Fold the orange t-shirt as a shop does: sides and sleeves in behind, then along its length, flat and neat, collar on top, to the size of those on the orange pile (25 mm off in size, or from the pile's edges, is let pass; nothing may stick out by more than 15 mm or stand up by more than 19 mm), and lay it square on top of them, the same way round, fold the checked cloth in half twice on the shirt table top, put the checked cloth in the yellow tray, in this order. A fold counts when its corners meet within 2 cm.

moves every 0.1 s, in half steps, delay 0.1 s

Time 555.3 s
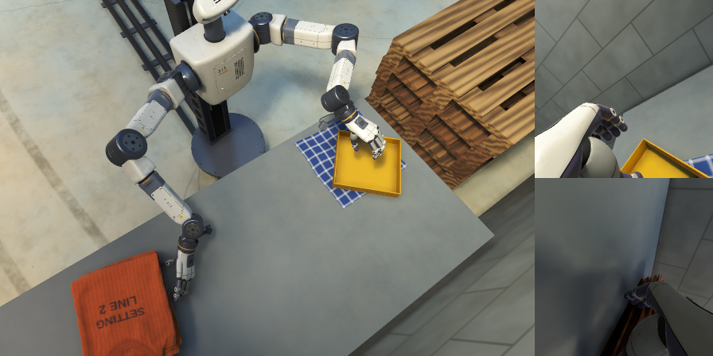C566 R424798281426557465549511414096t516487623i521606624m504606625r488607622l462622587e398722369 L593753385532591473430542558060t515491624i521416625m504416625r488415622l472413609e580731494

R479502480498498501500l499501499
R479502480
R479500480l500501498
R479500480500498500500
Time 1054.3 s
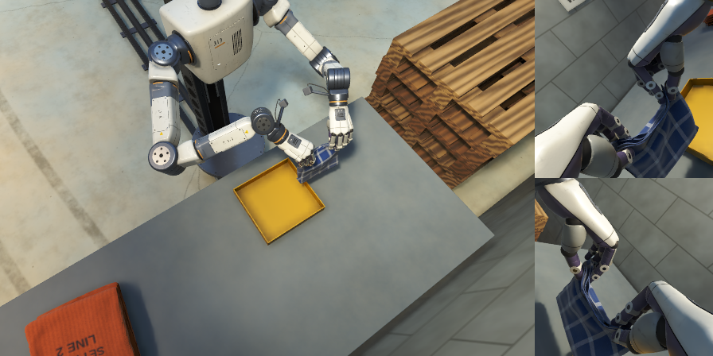C566 R539748372528595487586469459001t515535626i525549625m506552627r490543556l478542551e427732365 L562749388502595470492530595001t516459623i522443625m504444625r488448622l472446609e565759492

R476500456 L477500458
R476500456 L477498458e490486467
R476500456 L476500456e501474474
R476498456 L476500456e506468478
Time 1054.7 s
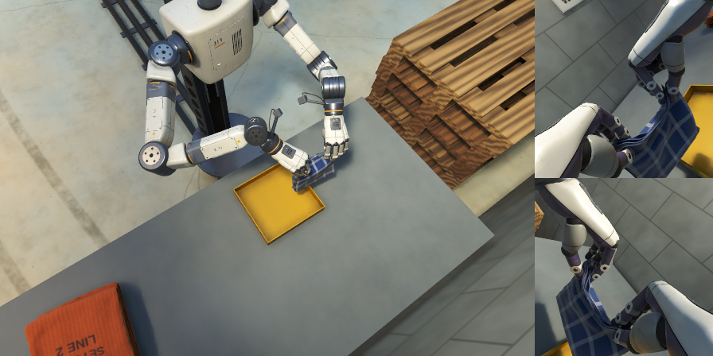C566 R534748363528595487586469459001t515535626i525549625m506552627r490543556l478542551e421731365 L558749379502595470492530595001t516459623i522443625m504444625r488448622l472446609e562757484

R476498456 L477500458e505466476
R476500456 L477500458498500501500e495476473
R476502456 L478500455
R475502454 L478500455
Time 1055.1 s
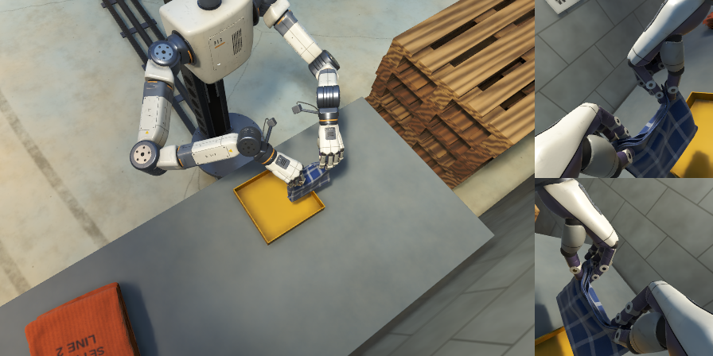C566 R530748354528595487586469459001t515535626i525549625m506552627r490543556l478542551e415730365 L553749370502595470492531595001t516459623i522443625m504444625r488448622l472446609e562751479

R475502454 L476500456
R476502456e475488501 L477504458
R476504456 L477504458
R476504456 L478504455
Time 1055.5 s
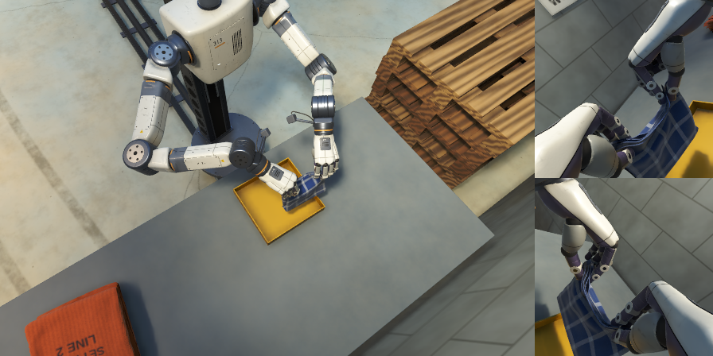C566 R525749345528595487586469459001t515535626i525549625m506552627r490543556l478542551e410729365 L548749361502595469492531595001t516459623i522443625m504444625r488448622l472446609e558748471

R477510458 L479510457
R480514458 L480514458
R483524464 L481522465e486486480
R482532466 L483530468e495484487
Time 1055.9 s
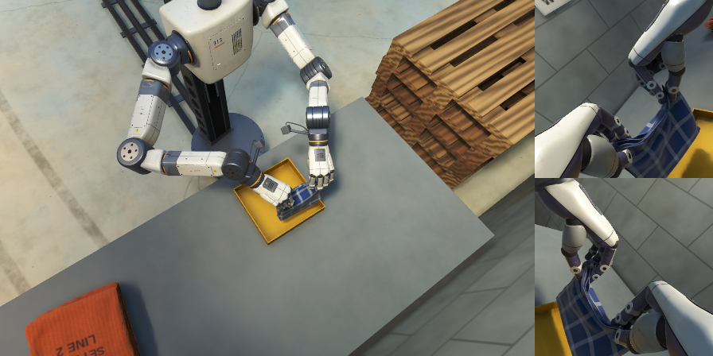C566 R521751336528595487586469459001t515535626i525549625m506552627r490543556l478542551e406728365 L544751352502595469492531595001t516459623i522443625m504444625r488448622l472446609e552746465

R487538475 L488540477e500488493
R491542480 L492542482e501494497
R496542489 L496540489
R498534497 L500534496
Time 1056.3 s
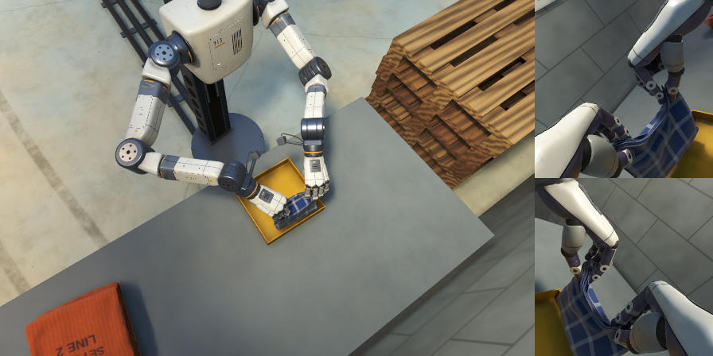C566 R518758331528595487586469459001t515535626i525549625m506552627r490543556l478542551e404730366 L541759346502595469492531595001t516459623i522443625m504444625r488448622l472446609e551743463

R500526500 L502528499
R500518500 L503520501
R500510500
hold
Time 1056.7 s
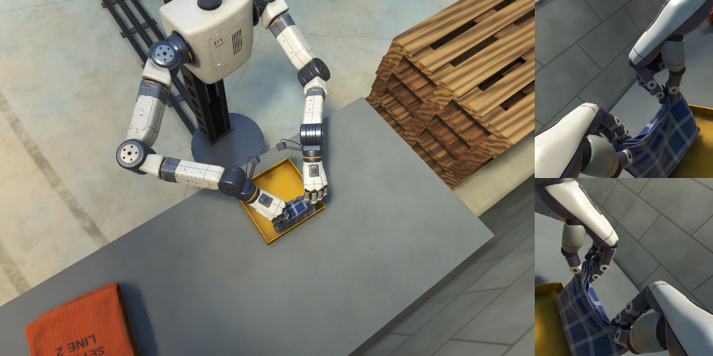C566 R518764330528595487586469459001t515535626i525549625m506552627r490543556l478542551e404732367 L541764346502595469492531595001t516459623i522443625m504444625r488448622l472446609e551745463

L500500500
R500500500
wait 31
R500504500 L498502501
R498508501 L498506504
R498512504498498501500 L496512505
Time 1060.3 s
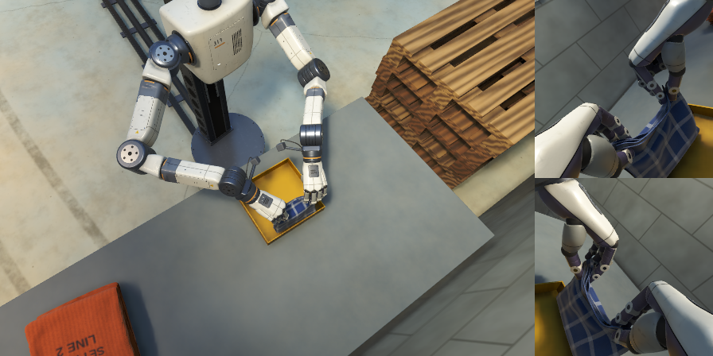C566 R518765330528595487586469459001t515535626i525549625m506552627r490543556l478542551e404733367 L541765346502595469492531595001t516459623i522443625m504444625r488448622l472446609e551745463

R494514506497498499500 L495516508
R492518510 L491518512499500498500
R490520515499500498500 L489520516
R490520518499500498500 L488520519497500499500
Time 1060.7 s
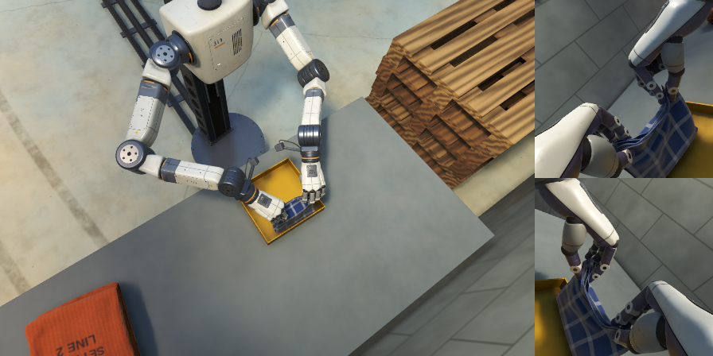C566 R517767331528595486586469460001t515535626i525549625m506552627r490543556l478542551e402734367 L540768347502595469492531595001t516459623i522443625m504444625r488448622l472446609e551748465

R487518517498500497500 L488520519e509518520
R487518517 L488520519497502499500
R488518519 L488518519
R488518519499500498500 L488518519
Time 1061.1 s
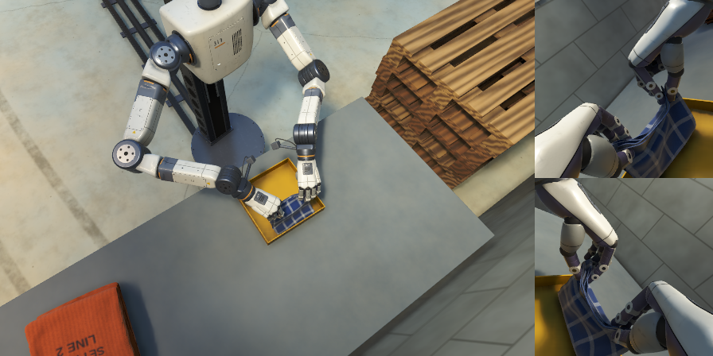C566 R514771335530594485585467460001t515535626i525549625m506552627r490543556l478542551e398735369 L537772351503594467493533594001t516459623i522443625m504444625r488448622l472446609e552752469

R486518520 L488518519498500501500
R485520518 L488518519
R486520520 L488520519
R487520517499500498500 L488518519
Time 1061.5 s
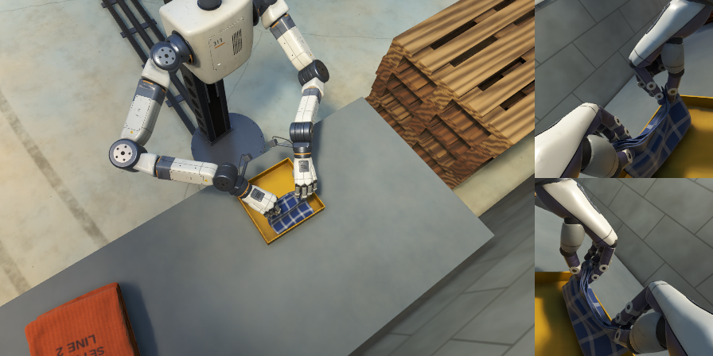C566 R512775339531594485585466460001t515535626i525549625m506552627r490543556l478542551e395737370 L535776355503594466493534594001t516459623i522443625m504444625r488448622l472446609e553756472

R487518517 L488518519499500498500
R487518517 L488518519497500499500
R488518519 L488520519
R488520519499500498500 L488520519
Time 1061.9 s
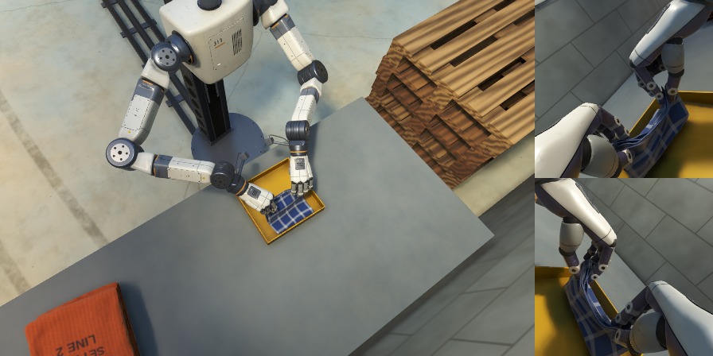C566 R509779342532594484585465460001t515535626i525549625m506552627r490543556l478542551e391738372 L532779358503594465493535593001t516459623i522443625m504444625r488448622l472446609e552760476

R487520517 L488520519
R487520517 L488520519500500500500
R487520517 L490520518497500499500
R488522519501500497500 L490522518
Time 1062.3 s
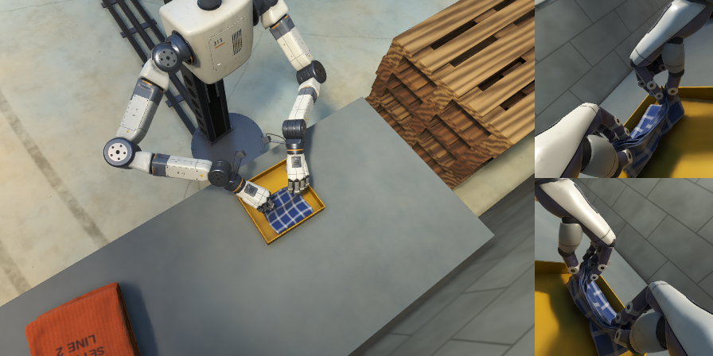C566 R507783346532593484584464460001t515535626i525549625m506552627r490543556l478542551e388739373 L530783362503593464493536593001t516459623i522443625m504444625r488448622l472446609e552764479

R489520516 L490522518
R489522516e490502506 L489520516
R489522516 L489520516
R489522516 L489522516
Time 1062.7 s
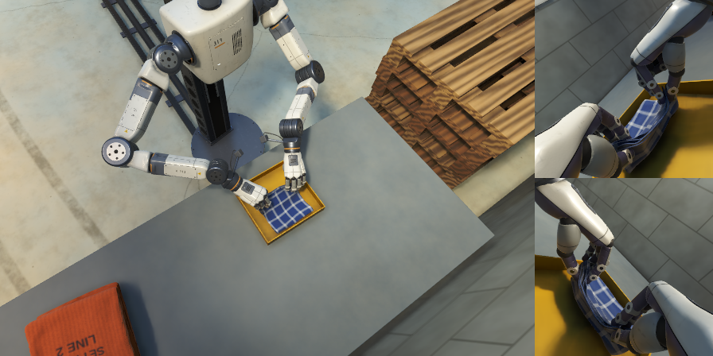C566 R504787349534593484584463460001t515535626i525549625m506552627r490543556l478542551e386741375 L527788366503593463493537593001t516459623i522443625m504444625r488448622l472446609e551768483

R489520516 L489522516
R489522516 L489522516
R489522516 L490522515
R491520512 L492520514
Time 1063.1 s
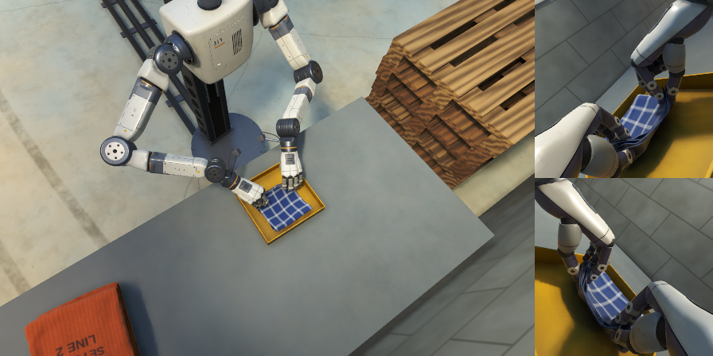C566 R502792353534593484584463460001t515535626i525549625m506552627r490543556l478542551e384742377 L525792369503593463493537593001t516459623i522443625m504444625r488448622l472446609e550771486

R493518511 L493516511
R495512508 L495512508
R496510505 L496508505
L498506504
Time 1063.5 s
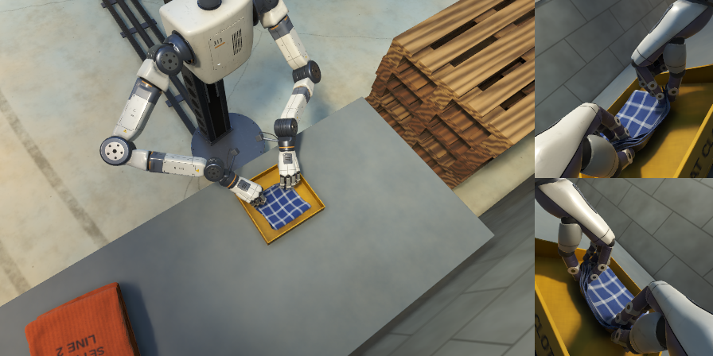C566 R500795355534593484584463460001t515535626i525549625m506552627r490543556l478542551e382744378 L524795371503593463493537593001t516459623i522443625m504444625r488448622l472446609e549773488

hold
R500500500
hold
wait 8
R499500505500500504500t502527490i497492496m500489493 L499498503504500500500t501487495i498509497m501503499r500499500l500499500
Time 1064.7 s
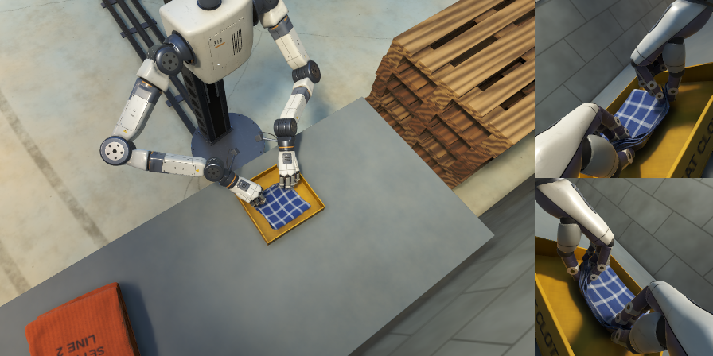C566 R500796355534593484584463460001t515535626i525549625m506552627r490543556l478542551e382744378 L523796372503593463493537593001t516459623i522443625m504444625r488448622l472446609e548774489

R496498509503500510500t501512495i500506501m500501497r500499503l501499503 L496498505510500501500t500499499i499499499m500495500r499491501l499492501e508488490
R495498512506500515500t500493498i500518501m500515498r500499504 L492498507514500501500t499515501i499488500m500487501r500486500l499485501
R494498513508500518500t500484499i500523501m500522500r500498506l501498507 L492500510517500501500t499521501i500483500m500487500r500483500l500482500
R494498513507500517500t500481499i499522499m499521500 L490500511517500501500t499521501i500484500m500486500
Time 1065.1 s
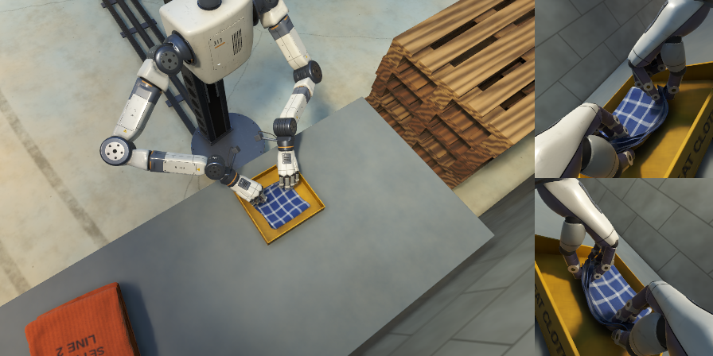C566 R499796357527595487586470459008t515535624i525558627m507559625r490542559l479541554e383742377 L522796373503595470493530595014t516465623i521437625m504436625r487438622l471436610e550772487

R494500513506498515500t500487499i499513498m499512500r500500502 L492498510517500501500t500512500i500492500m500492500r500490500l501492499
R494500510507498512500t500496499i499505499m499503499r500500502l500500502 L493498509514500501500t500504500l501495499
R495500508506500510500r500500502 L495500508510500501500
R499500505m500499500r500499503l500500501 L496500505505500501500
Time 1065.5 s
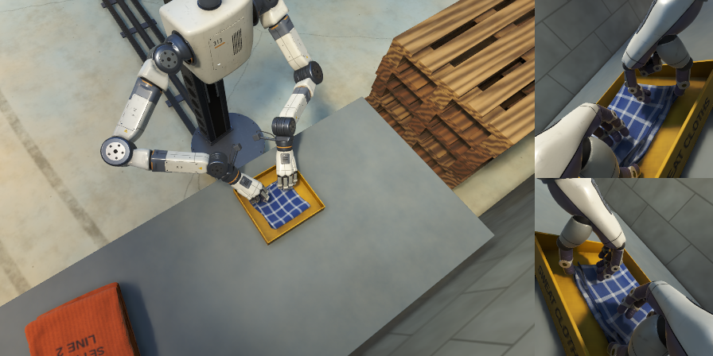C566 R497796360517598492589481458041t515519624i524575625m506575625r490541563l479539559e385740375 L521796375502598481492519598041t515481624i521426625m504425625r487426622l472424609e550770484

Rr500500502
R498500501
Rr500500501 L500500500
hold
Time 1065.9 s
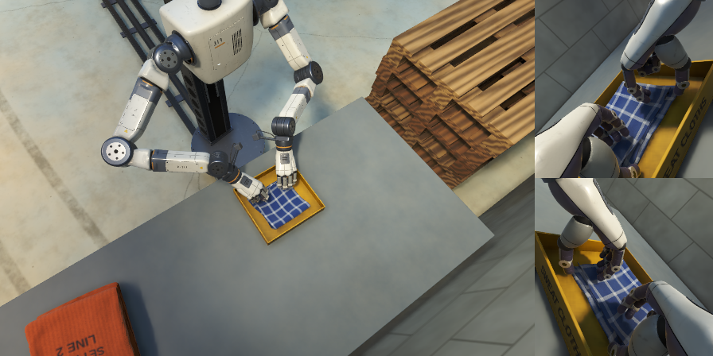C566 R497796360516598492589483458040t515519624i524575625m506575625r490540566l479539559e386740375 L520796376501598482492518598041t515481624i521426625m504425625r487425622l473423609e550769484

hold
R501496502 L500496500
R501490502 L498492501
R500484500 L498484501
R500480500 L498480501
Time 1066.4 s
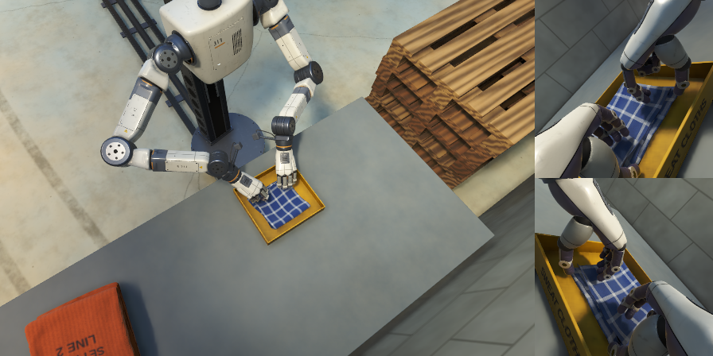C566 R497794360516598492589483458040t515519624i524575625m506575625r490540566l479539559e385740375 L520795376501598482492518598041t515481624i521426625m504425625r487425622l473423609e550769483

R500476500 L501476502
R500470500 L499472503502500499500
R498468501 L498470501
R498468501 L498468501
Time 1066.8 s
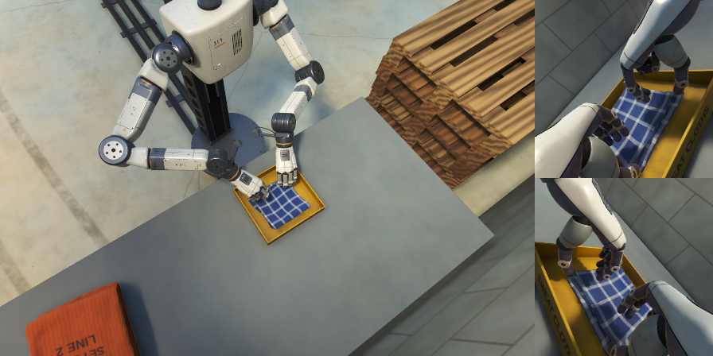C566 R497789360516598492589483458040t515519624i524575625m506575625r490540566l479539559e385738374 L520790376501598483492517598041t515481624i521426625m504425625r487425622l473423609e551768482

R500472500 L500472500
R502478499 L500476500
R500484500 L500484500
R500488500 L500488500
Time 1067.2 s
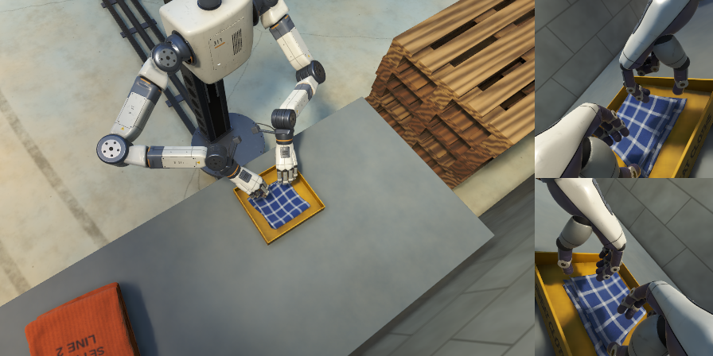C566 R497784360516598492589482458040t515519624i524575625m506575625r490540566l479539559e385736374 L520784376502598483492517598041t515481624i521426625m504425625r487425622l473423609e552766481

hold
hold
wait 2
R500500500 Lt500503501i500495501m500504498r500501499
Lt500512502i498485502m501519487r500514494l501506499
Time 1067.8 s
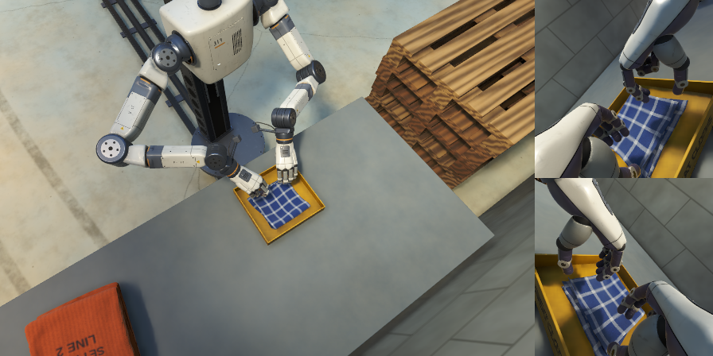C566 R497783360516598492589482458040t515519624i524575625m506575625r490540566l479539559e384735374 L520783376502599483492517598041t515481624i521426625m504425625r487425622l473423609e552765480

Lt500523501i496475501m501527471r502530476l505526490
Lt500527498i495476498m502526456r502533457l506536473
Lt500520497i496484497m501514467r504519454l505530456
Lm500504479r502506471l504513463
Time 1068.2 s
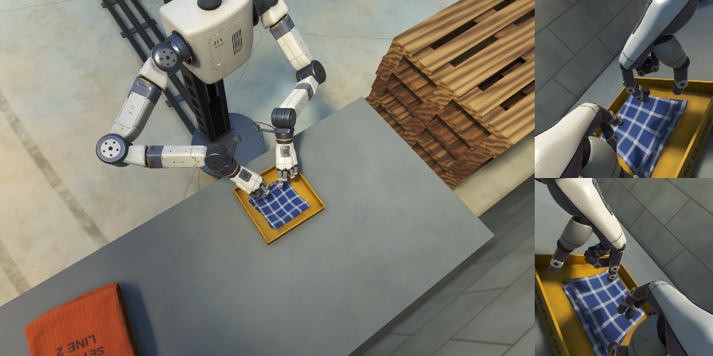C566 R497783360516598492589483458040t515519624i524575625m506575625r490540566l479539559e384735374 L520783376502598483492517598063t515506625i517400626m505455588r491458589l476455591e552765480

Lm501500492r500500486l501502481
Lr500500495l501500494
Lt500497501i499505501m501500498l501499496
L502500499500496500500t500489501i499517501
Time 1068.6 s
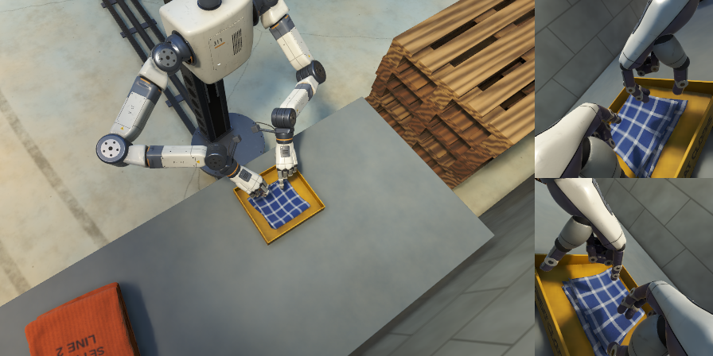C566 R497783360516598492589482458040t515519624i524575625m506575625r490540566l479539559e384735374 L520783376502599483492517598071t515512623i515395624m506456575r490460567l479462563e552765480

R498500497501498497500 L503500501500494500500t500489501
R497500495500496496500 L504502502500490500500t500487500i500513500
R496502493499494494500 L505504504500484500500t500489500i500513500
R495502491498492492500 L508506505500480500500t500487500i500514500e494506501
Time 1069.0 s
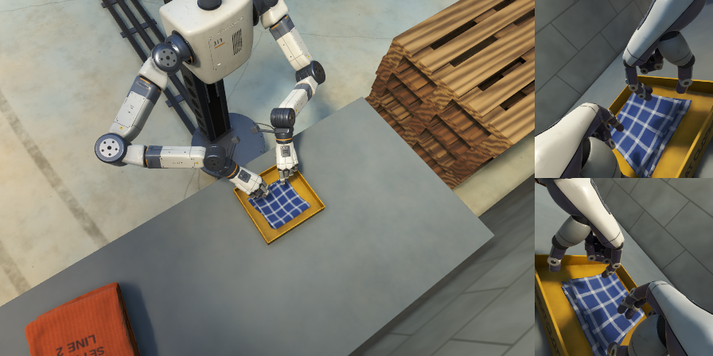C566 R497783360518598492589481460040t515519624i524575625m506575625r490540566l479539559e384735374 L521784377502598483487517598049t515499624i515413625m506457574r490460566l479461560e551766480

R494502490498492492500 L509508507500478500500t500486500i500513500e493506500
R493504488497490490500 L509510507500476500500t500488500i500512500
R492504486496488489500 L509512507500474500500t500490500i500510500
R491504485495488487500 L509516504499476498500t500491500i500505500
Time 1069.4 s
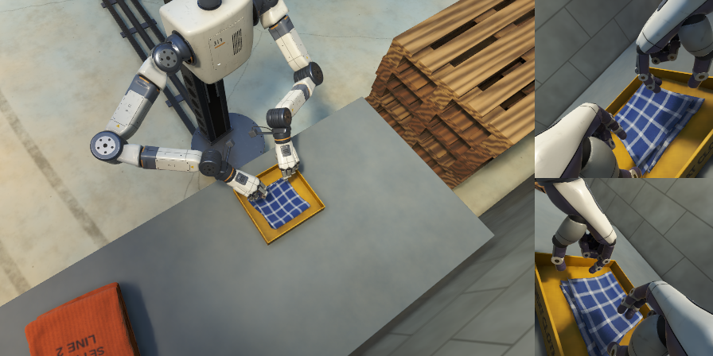C566 R496783358524597492591474466040t515519624i524575625m506575625r490540566l479539559e380733375 L522785378505598483471517594025t515483624i515429625m506457574r490460566l479461560e549767480

R493502483496488489500 L505520501499480498500t500491500i500504500
R494504485496488489500 L505522501500484500500t501500500i501503500
R497502488498490489500 L504520500500488500500t501495499i502510498m500500498r500500498l500500499
R498502492498492492500 L502516499500492500500t500499500i500501500m499500500r500500499l500500501
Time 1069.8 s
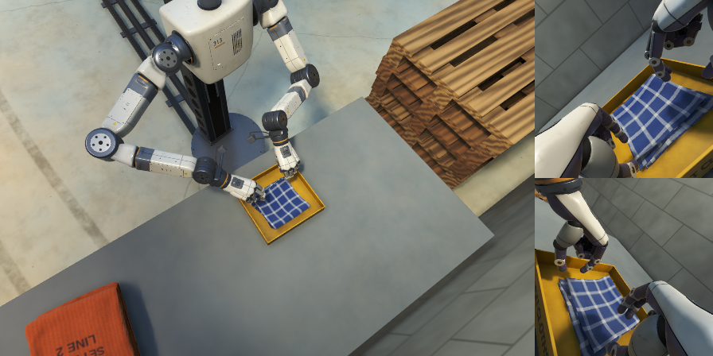C566 R495784355533594491591466475040t515519624i524575625m506575625r490540566l479539559e377731377 L524789379507598484459518589016t515476624i515435625m507457574r490460566l479461560e546770480

R499500494499496494500 L500512500500494500500t500491498i500506498m500500499r500500499l500500499
R498502497 Lt500499500i499496501m500500501r500500501l500500501
Lt500497500i500502500l500500499
R500500500500498500500 L500500500t500502501i500495501l500500501
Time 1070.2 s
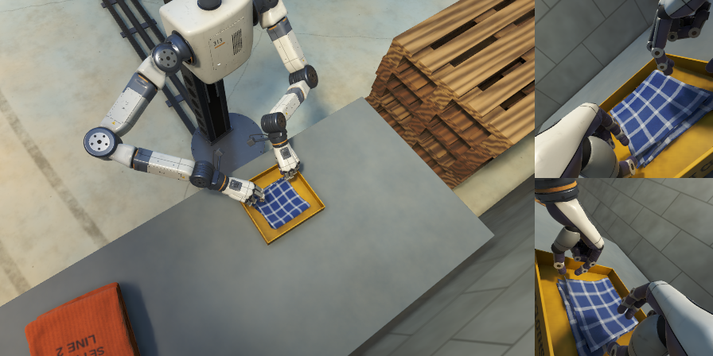C566 R495784353536593492590463477040t515519624i524575625m506575625r490540566l479539559e376730377 L524791378508598484456518588009t515471623i515438624m506457574r490460566l479461559e545771480

Lt500500501i500497501
hold
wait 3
R501502502
hold
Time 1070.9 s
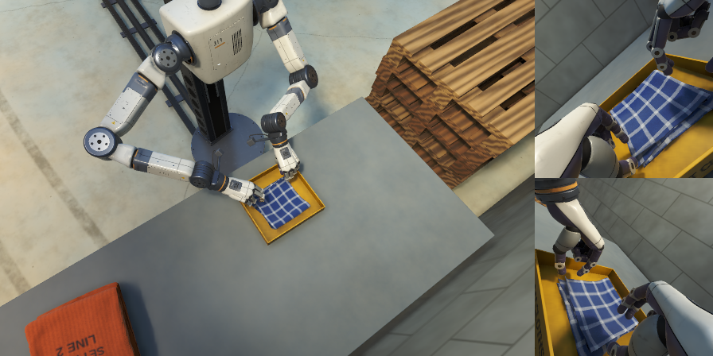C566 R495784353537593492590463478040t515519624i524575625m506575625r490540566l479539559e376730377 L524791378508598484456518588011t515472625i516434626m506457574r490460566l479461560e545771480

hold
hold
L500506500499496498500
L499510498495494496500
L499512498
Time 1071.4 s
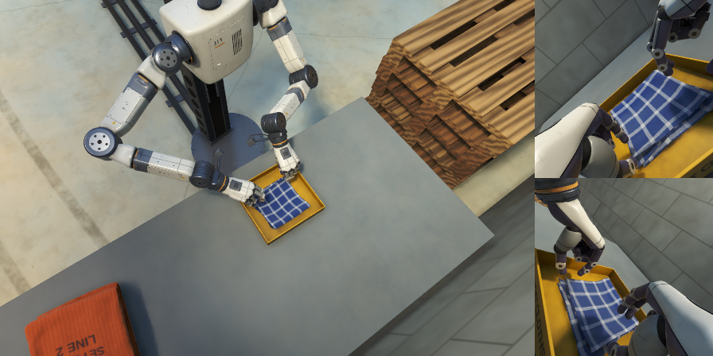C566 R495784354537593492590463478040t515519624i524575625m506575625r490540566l479539559e376730377 L524791378508598484455518587011t515472625i516434626m506457574r490460566l479461560e544771480

L500510500497498499500
L502508499
L502508499
L501508497
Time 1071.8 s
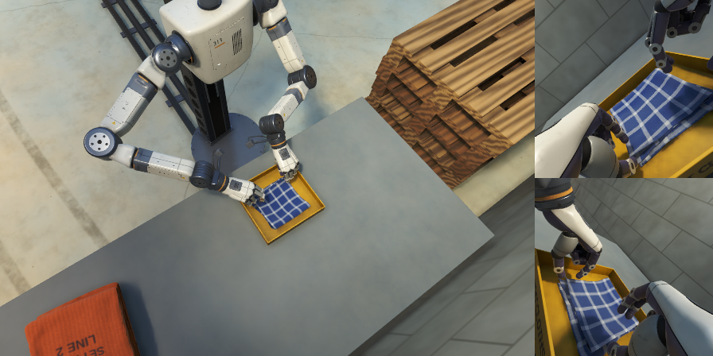C566 R495784354537593492590463478040t515519624i524575625m506575625r490540566l479539559e376730377 L524794378510598482453521586011t515472625i516434626m506457574r490460566l479461560e543772481

L501512497
L501512497
L502512499
L501506497
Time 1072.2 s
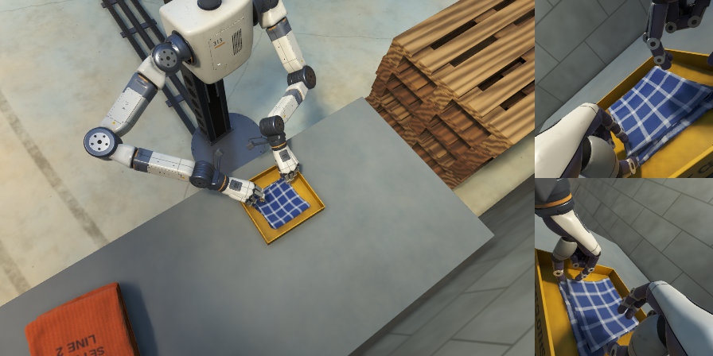C566 R495784354537593492590463478040t515519624i524575625m506575625r490540566l479539559e376730377 L524796378510598482453520586011t515472625i516434626m506457574r490460566l479461560e543773481

L502502496
L502500496
L503500498
L503500498
